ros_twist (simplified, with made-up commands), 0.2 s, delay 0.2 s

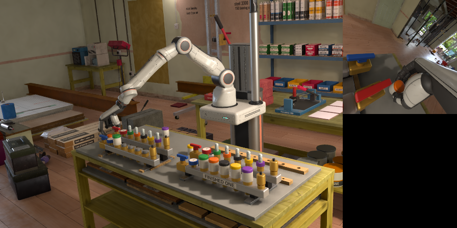R 736 -312 54, -1 0 -100, 57 -82 -1, 33, tips 21 40 176, 34 95 178, 9 94 177, -14 57 88, -30 56 79. Base. Camera 1916 1473 742, -66 -70 -27, -71 70 -8

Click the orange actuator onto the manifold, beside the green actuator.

twist: {linear: {x: 0.004, y: 0.002, z: 0.160}, angular: {x: 0.00, y: 0.00, z: 0.21}}
gripper: {position: 0.018}
thumb: {thumb_x: 0.000, thumb_y: 0.000, thumb_z: 0.000}
index: {index_x: 0.000, index_y: 0.000, index_z: 0.000}
middle: {middle_x: 0.000, middle_y: 0.000, middle_z: 0.000}
ring: {ring_x: -0.001, ring_y: 0.002, ring_z: -0.007}
little: {little_x: -0.002, little_y: 0.002, little_z: -0.006}
cmd_vel: {linear: {x: 0.000, y: 0.000}, angular: {z: 0.00}}
